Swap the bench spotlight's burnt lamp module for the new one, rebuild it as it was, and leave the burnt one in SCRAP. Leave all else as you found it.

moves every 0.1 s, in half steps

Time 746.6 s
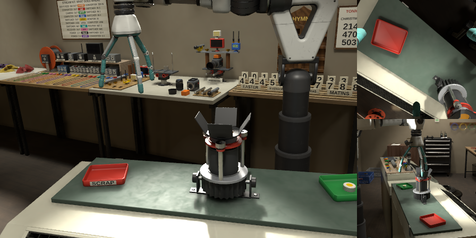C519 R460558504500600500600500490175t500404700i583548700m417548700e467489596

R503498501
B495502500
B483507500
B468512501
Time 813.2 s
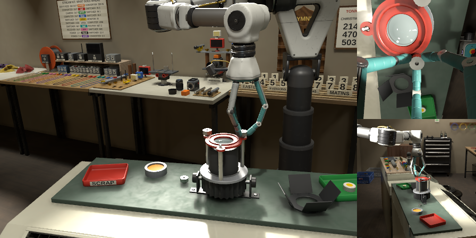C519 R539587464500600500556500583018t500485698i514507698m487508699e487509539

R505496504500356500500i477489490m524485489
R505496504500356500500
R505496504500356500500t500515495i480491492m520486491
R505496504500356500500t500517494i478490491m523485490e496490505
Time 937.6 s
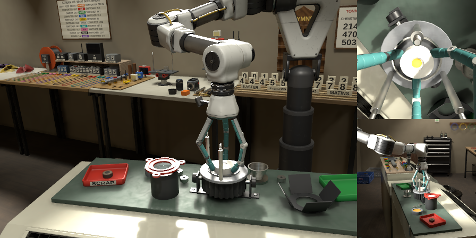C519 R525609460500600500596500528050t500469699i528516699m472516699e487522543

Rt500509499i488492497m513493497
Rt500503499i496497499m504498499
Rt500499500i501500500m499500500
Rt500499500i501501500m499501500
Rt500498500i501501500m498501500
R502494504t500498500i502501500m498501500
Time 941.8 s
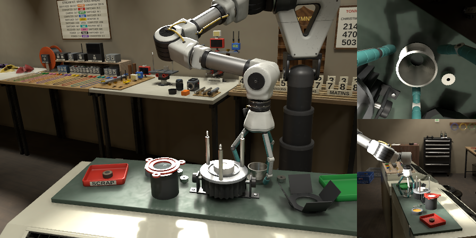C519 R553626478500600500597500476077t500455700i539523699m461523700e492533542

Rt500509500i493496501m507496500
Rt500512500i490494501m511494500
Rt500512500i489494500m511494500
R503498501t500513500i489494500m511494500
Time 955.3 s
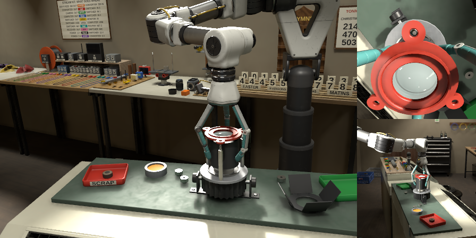C519 R526601460500600500596500528073t500457699i538522699m464522699e486519543

R501518502
R498514501
R499512503
R501510502
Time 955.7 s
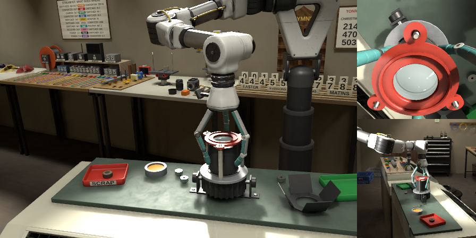C519 R526604460500600500596500528073t500457699i538522699m464522699e487520543

R502508504
R503504501
hold
hold
R502498504
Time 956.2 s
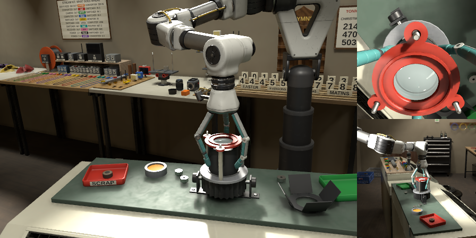C519 R526606460500600500596500528073t500457699i538522699m464521699e487521543

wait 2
Rt500509499i489492498m510493498
Rt500501500i500500501m501500500
Rt500499500i501500500m499501500
Rt500498500i501501500m499501500
Rt500498500i501501500m499501500
R503496501t500498500i502501500m498501500
R503480501t500492500i507504500m492504500
R503458501t500487500i511506500m488506500
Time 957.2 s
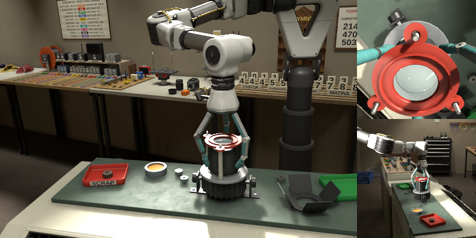C519 R526605460500600500596500528084t500452699i542525700m459524699e487521543

R503420501t500484500i514508500m485508500
R502390504t500485500i513507500m486508500e489456501
R502368504m491505500
R498364508
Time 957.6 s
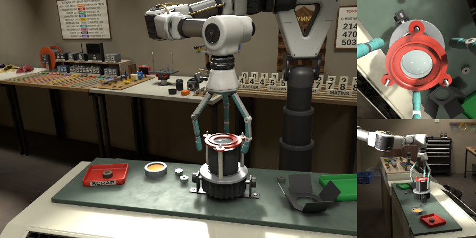C519 R525590460500600499596500528122t500433699i558534700m442534699e485515543

R479380528502494499500
R452404549502490499500
R425444575502482499500
R409480589500478500500
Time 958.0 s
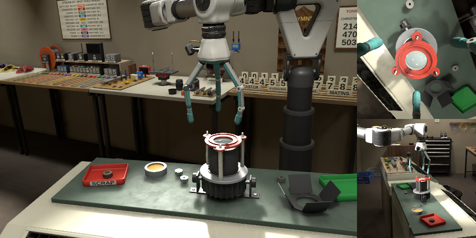C519 R519573466500600500595500532124t500432699i559534700m441534699e481508550

R405512593500476500500
R405532593500476500500
R409548589501476502500
R417564582501476502500
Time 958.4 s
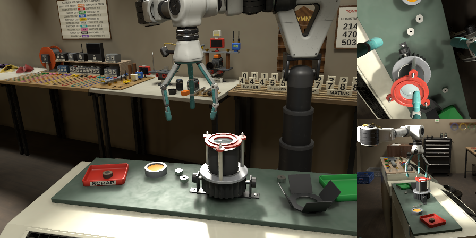C519 R503577481500600500589500545124t500432699i559534700m441534699e475505569

R435588565501474502500
R454608546500474500500
R476624527500474500500
R491632512500476500500
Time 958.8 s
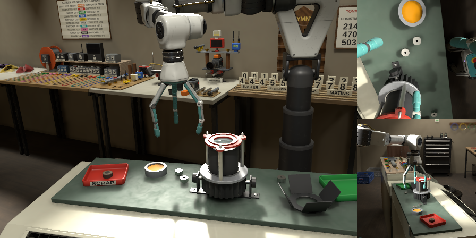C519 R494591489500600500583500556124t500432699i559534700m441534699e473506578

R501634506500478500500
R502628504498482501500e506528474
R504606503498488501500e506526478
R502576504
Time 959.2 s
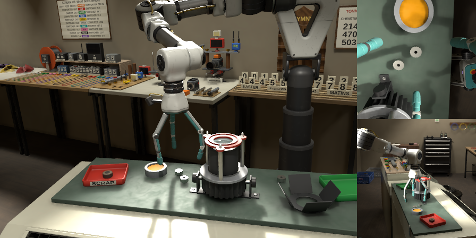C519 R493616490501600500575499566124t500432699i559534700m441534699e474511575

R504542503
R502520504
hold
hold
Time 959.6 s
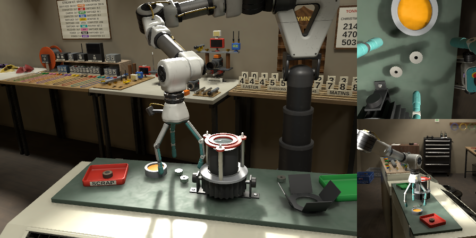C519 R493621490500600500574500567124t500432699i559534700m441534699e475513574

hold
R503510501t500504500i498499500m503499500
R503524501t500509500i493496500m508496500
R503532501t500513500i490494500m511494500
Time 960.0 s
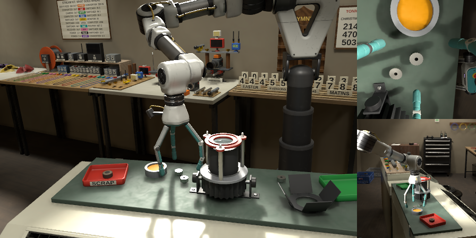C519 R493624490500600500574500567112t500438699i555532700m446532699e475513573

R503530501t500513500i490494500m511494500
R503518501t500513500i490494500m510494500
Rt500512500i490494500m510494500
Rt500512500i490494500m510494500
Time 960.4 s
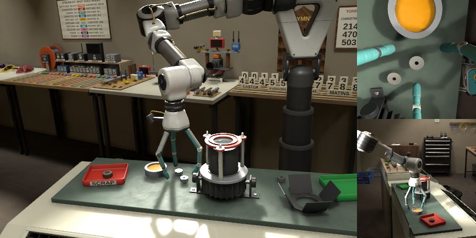C519 R493627490500600500574500567081t500455699i542524700m459524699e475515572

Rt500512500i490494500m510494500
R503498501t500512500i490494500m510494500
Rt500511500i489494500m510494500
Rt500505500i490494500m509495500
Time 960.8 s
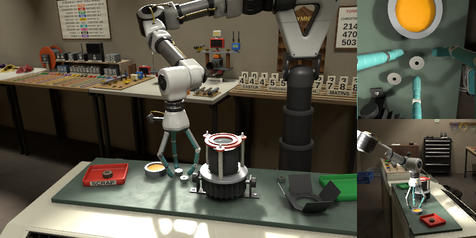C519 R493628490500600500574500567051t500470699i529517700m472517699e475515572

Rt500504500i495497500m504497500
Rt500501500m501499500
Rt500507499i494497498m506496498
Rt500502500i497498500m502499500
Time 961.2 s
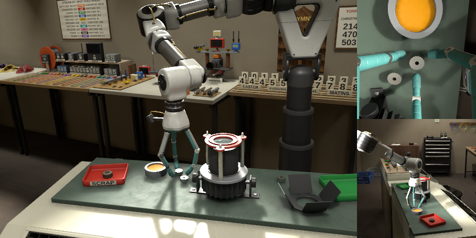C519 R493628490500600500574500567038t500475699i523513699m477513698e475515572

Rt500506500i493496500m506497500
Rt500510501i491495501m508495501
Ri491495500m510495500
Rt500503499i495497499m504498499
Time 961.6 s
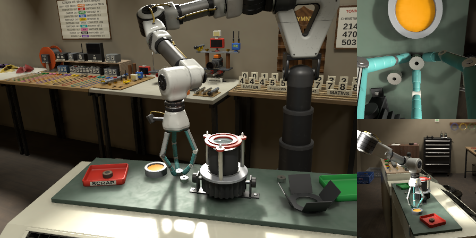C519 R493627490500600500574500567022t500484700i515509700m485509700e475515572

Rt500506497i490494496m509495497
Rt500511496i485491494m514492495
Rm513492495
hold
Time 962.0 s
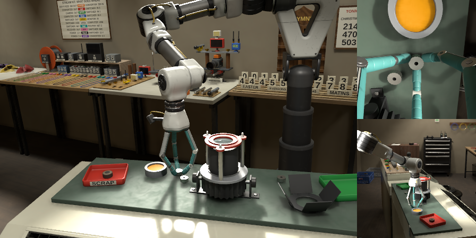C519 R493628490500600500574500567019t500484699i513508699m486508699e475515572

R503496501500496500500t500511496i486491494m512492495
R503488501500488500500
R503478501500476500500m512491495
R502462504500466500500
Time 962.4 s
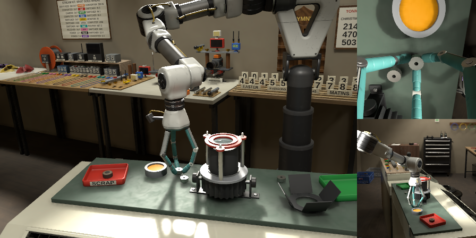C519 R493626490501600500569500573019t500484698i513508699m486508699e475515572

R502448504500458500500
R501430502498452501500
R503418501500450500500i487490495
R503406501500450500500
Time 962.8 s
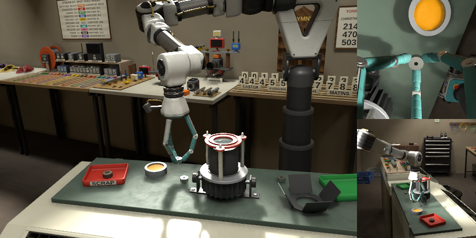C519 R493617490500600500550500586019t500484698i513508699m486508699e474511575

R503400501500450500500
R505400502501452502500
R508400498501452502500
R519404489500450500500
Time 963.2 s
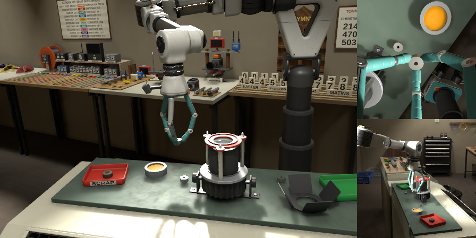C519 R494599490500600500521500598019t500484698i513508699m486508699e473507578

R527410478500450500500
R543420465500450500500
R553432455502452499500e508500448
R562444447500452500500e511500437
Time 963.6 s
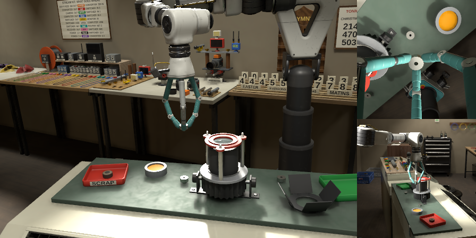C519 R500587484500600500493500600019t500484698i513508699m486508699e474506573

R567454443500452500500e514502431
R568460442500456500500e518508429
R567468443500464500500e521510427
R561482448500478500500
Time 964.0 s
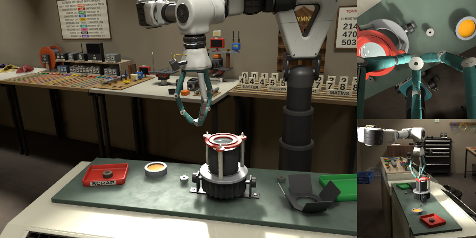C519 R509581475500600500471500596019t500484698i513508699m486508699e477507561

R549494460t500511497i488489495m512490495
R530500476
hold
hold
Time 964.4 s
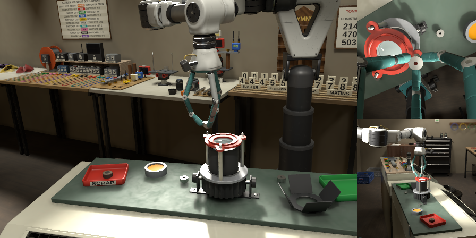C519 R515581470500600500467500594019t500484699i514507699m486507699e479508554

Rt500512496i487490495
Rm513490494
Rt500513496i486490494
R504504503
R503516505
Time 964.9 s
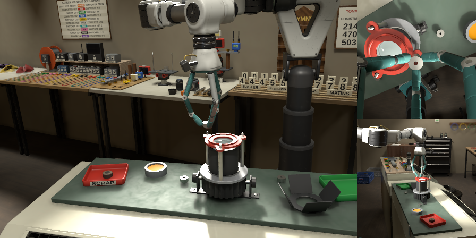C519 R515581470500600500467500594019t500484699i514507699m486507698e479508554

R503524505
R502526504
R502518504500528500500
R504510503500572500500
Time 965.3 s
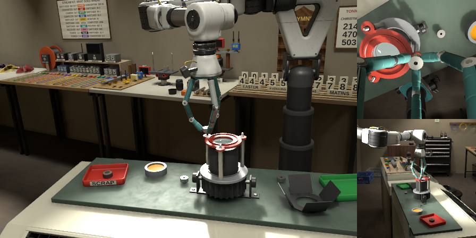C519 R515585470500600500469500595019t500484699i514507699m486507698e479510555

R504502503500612500500
R505498502500634500500
R505498502500640500500t500512496i486490494m512489495e500500500
R504498500500644500500
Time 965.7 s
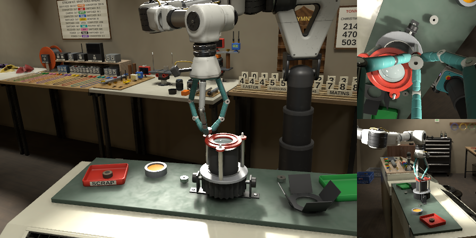C519 R516586470501600500526500597019t500484699i514506699m487507698e479511555

R503498501500644500500
R503498501500644500500
R503498501501644502500
R503498501501644502500m511488495
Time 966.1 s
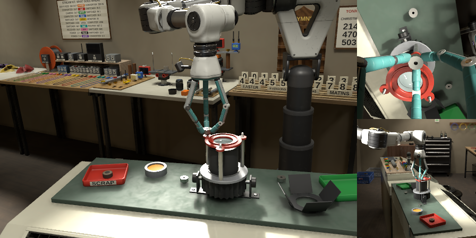C519 R516586470500600500592500539019t500483699i514506699m487507698e479511555

R503498501500644500500e500500500
R501498502500644500500
R501498502500644500500
R501498502500646500500
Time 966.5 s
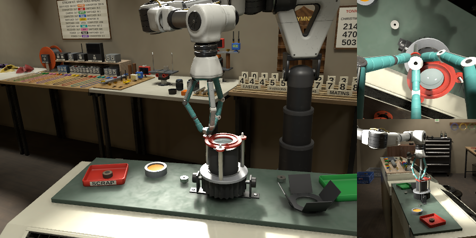C519 R516586470500600500591500459019t500483699i514507699m486507698e480512554

R501498502500646500500
R502498504500644500500
R502498504500644500500e499500503
R502498504500644500500
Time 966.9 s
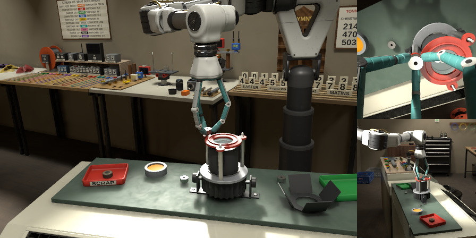C519 R516586470500600500533500405019t500483699i514507699m486507698e480513554

R502498504500644500500
R502498504500644500500
R503498505500644500500
R505498504500644500500e499502503
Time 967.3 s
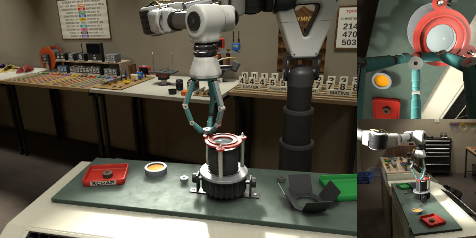C519 R515586470500600500453500412019t500484699i514507699m486507698e480513554

R505498504500644500500
R505498504500644500500
R505498504500644500500
R506498503500644500500
